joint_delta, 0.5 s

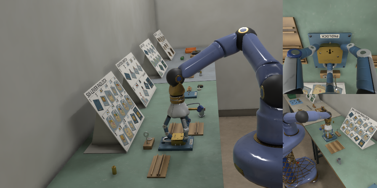R joints -75 -64 -103 118 -72 67 -31, 316 -307 42, -1 0 -100, 80 60 0, 66, tips 0 -40 147, 35 20 146, -36 21 146. Torso joints 560. Base. Camera 707 1006 617, -18 -95 -27, -97 21 -10

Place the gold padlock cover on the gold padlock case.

R499498496501496497502508t500496500i504502500m496502500 B500500500
